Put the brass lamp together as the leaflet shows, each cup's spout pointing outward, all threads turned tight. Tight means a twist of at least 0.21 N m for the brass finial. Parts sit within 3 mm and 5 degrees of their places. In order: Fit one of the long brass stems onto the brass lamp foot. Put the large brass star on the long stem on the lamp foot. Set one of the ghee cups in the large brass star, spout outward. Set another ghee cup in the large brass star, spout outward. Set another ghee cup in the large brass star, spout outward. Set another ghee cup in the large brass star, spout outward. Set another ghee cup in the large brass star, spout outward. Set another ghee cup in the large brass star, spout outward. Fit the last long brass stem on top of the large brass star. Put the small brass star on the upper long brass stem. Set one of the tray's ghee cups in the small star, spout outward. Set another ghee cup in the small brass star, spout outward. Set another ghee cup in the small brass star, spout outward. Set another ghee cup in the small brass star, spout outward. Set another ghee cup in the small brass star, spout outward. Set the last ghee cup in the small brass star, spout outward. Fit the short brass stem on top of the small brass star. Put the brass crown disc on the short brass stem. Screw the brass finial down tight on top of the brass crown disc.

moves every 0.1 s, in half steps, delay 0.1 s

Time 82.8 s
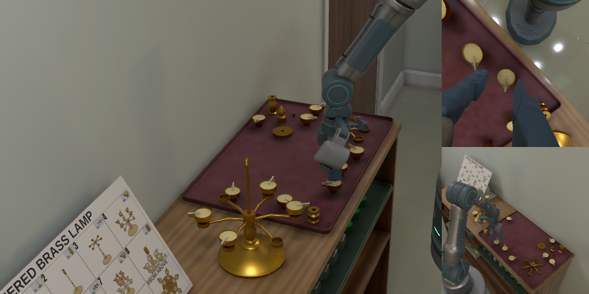C531 R555764645500600500503500400051e614625641

hold
hold
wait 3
R504514500502502501500
R507530498
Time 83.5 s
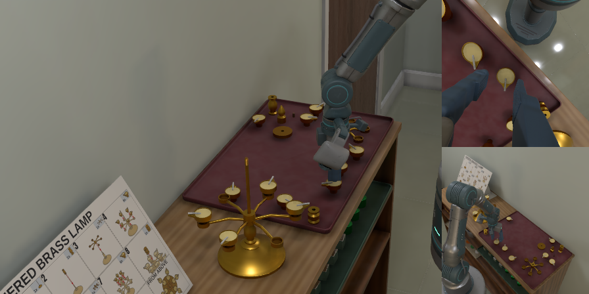C531 R555766645500600500502500400051e614625641

R507542498500502500500
R504542500500502500500
R503534503
R502522505
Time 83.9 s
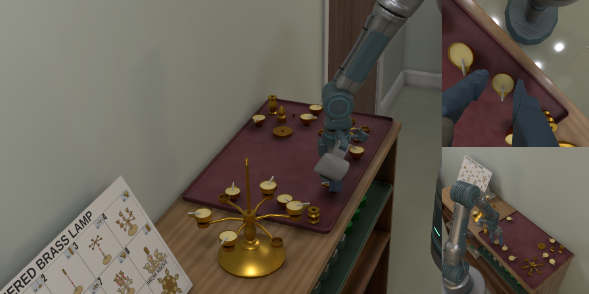C531 R556773645500600500501500400051e607629641

R504508506
hold
R502498501
R500498500500500500460
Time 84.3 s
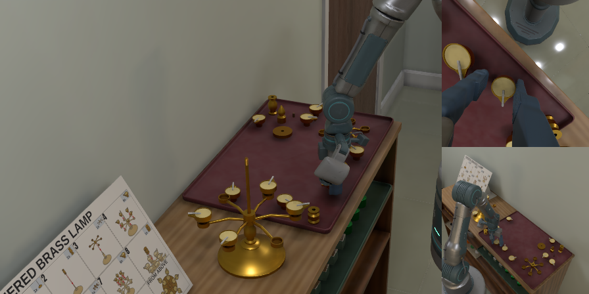C531 R556775646500600500501500400051e606629642

R500498500500500500460
R502498501500500500460
hold
R503498499500500500460
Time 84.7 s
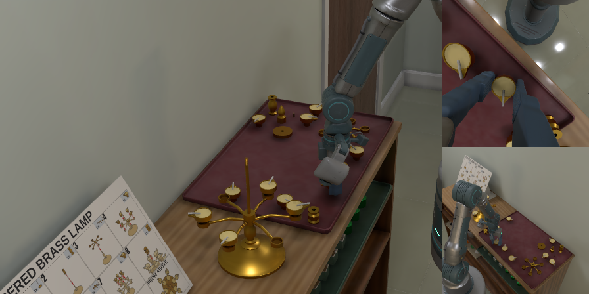C531 R556775646500600500501500400039e606629642

hold
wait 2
R501468498
R500438496500496500500
R495410485499488502500
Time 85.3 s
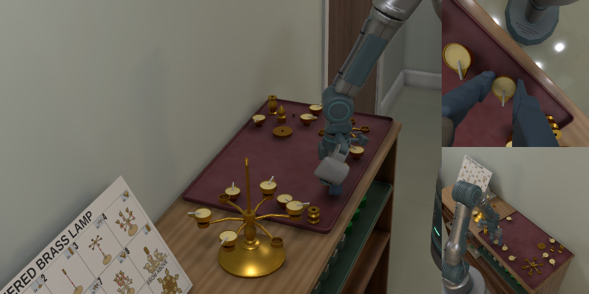C531 R556769645500600500502500400039e611627641

R491400471500480500500
R482402451500468500500
R473414435501456498500
R466430419501446498500
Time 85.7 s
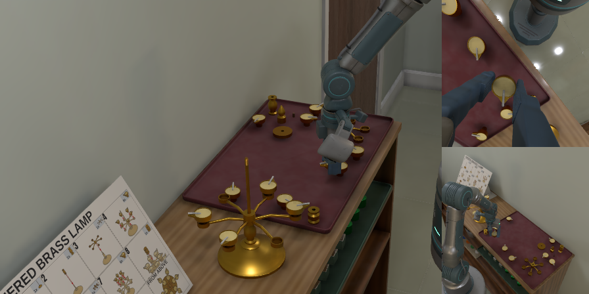C531 R553752639499600501519501402039e623622637

R463442410498440499500
R463454405498434499500
R461466403498432499500
R460474402500432500500
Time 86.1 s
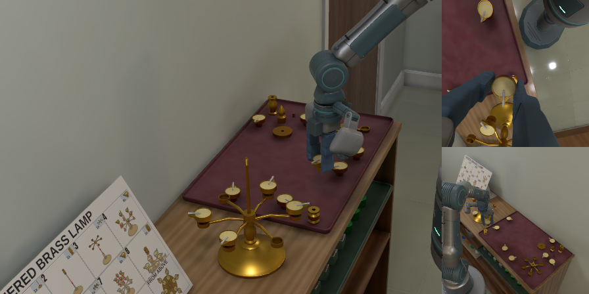C531 R545741621500600501559501419039e621622632

R460478402500434500500
R460478402497434501500
R460480402497434501500
R461482404498432499500
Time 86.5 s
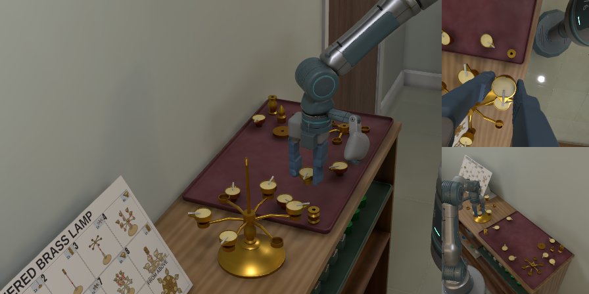C531 R535736598500600500592500461039e614626624

R461484404500432500500
R459488404499434502500
R461496404499434502500
R463512410497436501500
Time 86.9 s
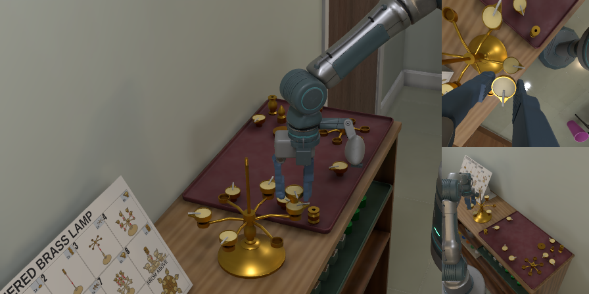C531 R527734580500600501600500502039e606632614

R467526417497444501500
R478536445499462502500
R489536472499480502500
R498522493
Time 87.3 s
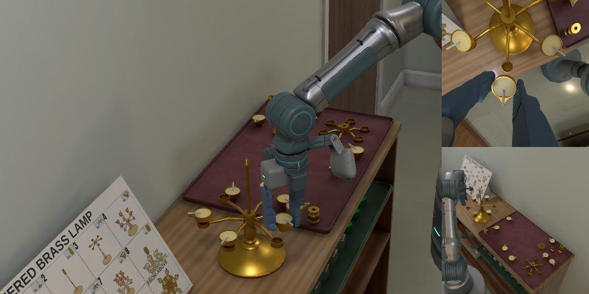C531 R521740566500600501593500536039e598640607

hold
hold
R503496503500500500500
hold
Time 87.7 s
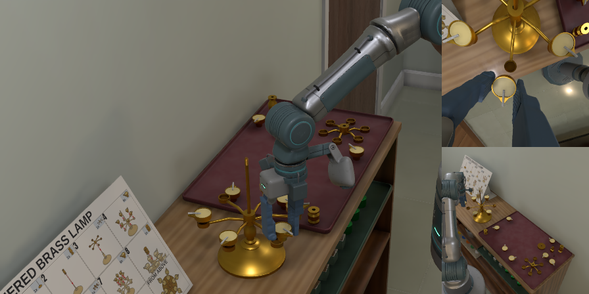C531 R521742565500600500593500538039e598640607

hold
hold
hold
hold
hold
R503496503
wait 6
R496506516
R489514530498500499500
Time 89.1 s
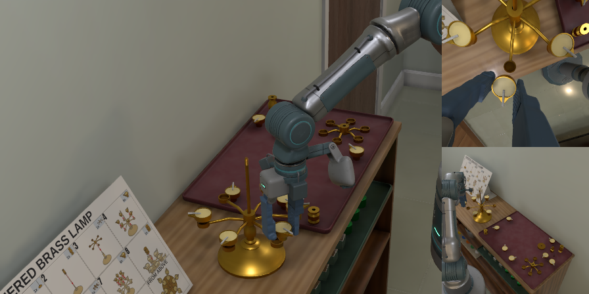C531 R520743566500600500593500537039e598640607

R487518534
R490516526
R497516514
R500516506
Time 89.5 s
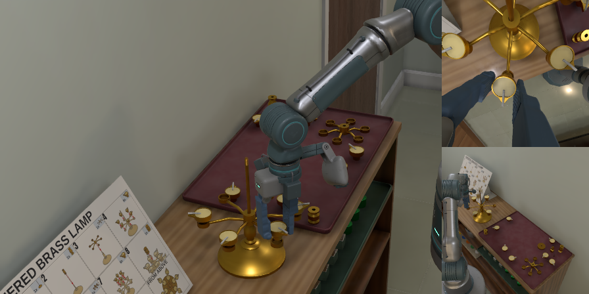C531 R518747571500600499593500537039e595641609

R501514503
R501512503
R503506503
R505500504498498499500
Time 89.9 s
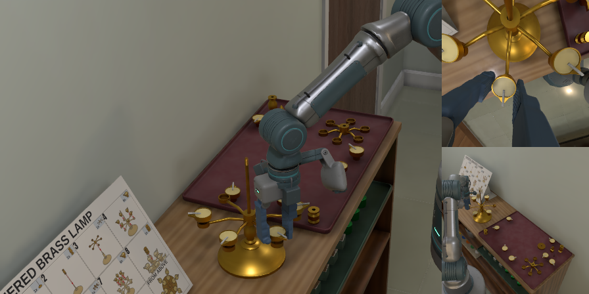C531 R518750571500600499593500537039e594642608

hold
hold
hold
R502498501500500500512
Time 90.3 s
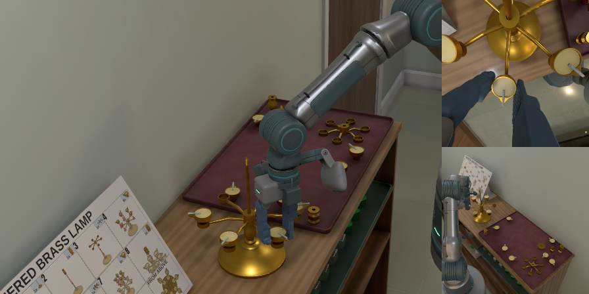C531 R518750571501600499592500538039e594642609

hold
hold
hold
R503496503
hold
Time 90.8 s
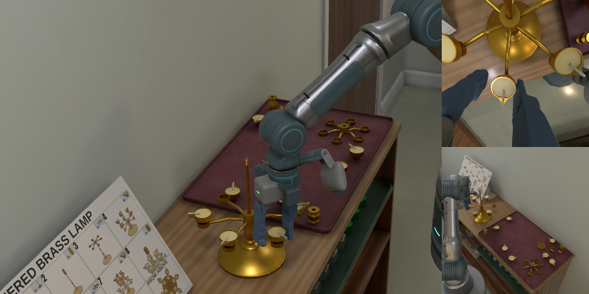C531 R518750571501600499592500538051e594642609

hold
hold
R506474502
R507448505499498502500
R504422506
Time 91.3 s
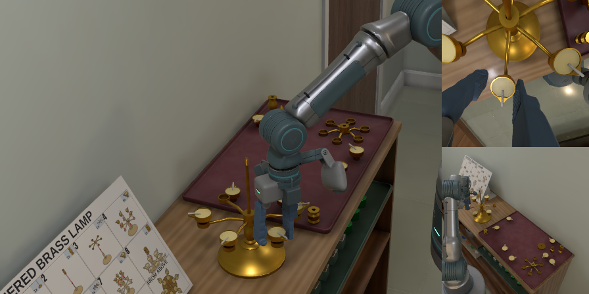C531 R518747572501600499592500538051e597640610

R497414509500502500500
R474422524500506500500
R454440545500510500500
R444474571501514498500
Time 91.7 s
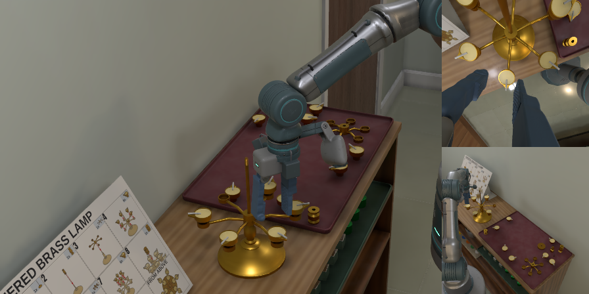C531 R514730576500600498594501535051e598638613

R444502588502516501500
R454520600502518501500
R467520607502518501500
R476520611502520501500
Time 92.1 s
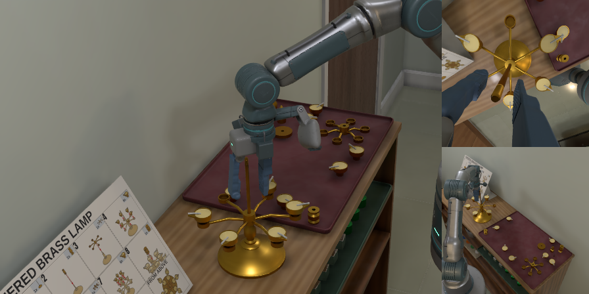C531 R505732593500600499597500525051e592640620

R479520609501520503500
R482520611501518503500
R484522611502518501500
R485528610502518501500
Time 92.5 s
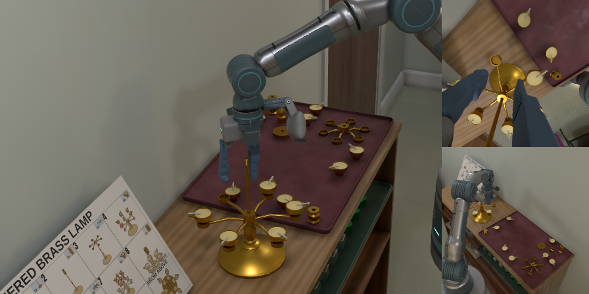C531 R500737615499600499599501512051e589641629

R486536608502518501500
R486546601502518501500
R489556594502516501500
R489572575502512501500
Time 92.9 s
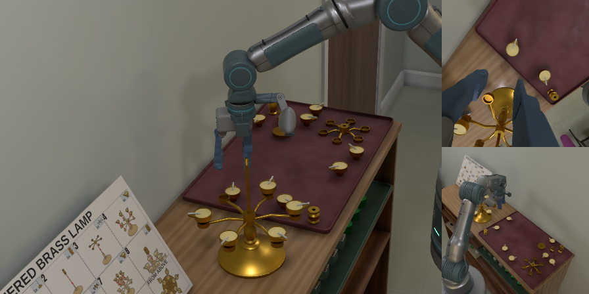C531 R497745637500600500600500499051e584645638

R494580555500508500500
R497572531500506500500
R500552513
R501526503
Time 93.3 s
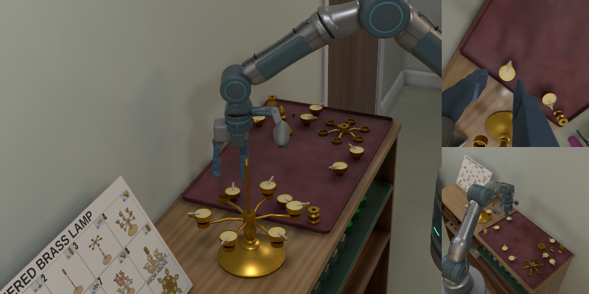C531 R495761647500600499600500493051e579651642

hold
hold
hold
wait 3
R503498499
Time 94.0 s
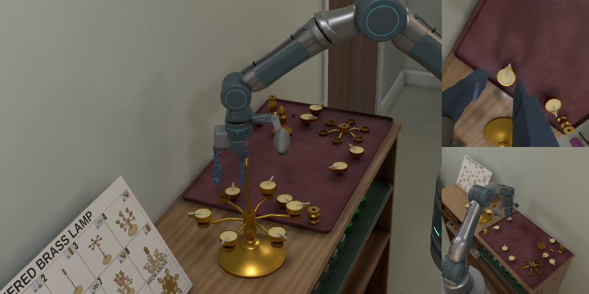C531 R495763647500600500600500493051e578651642

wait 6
R504514501
R505534504502502501500
R505546504
R502544501
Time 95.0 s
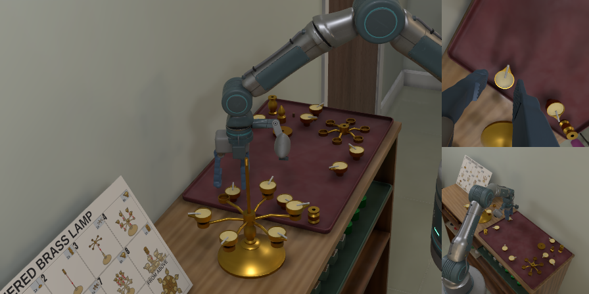C531 R496770647500600501600500493051e577654642

R498532499
R496518500
R497506501
hold
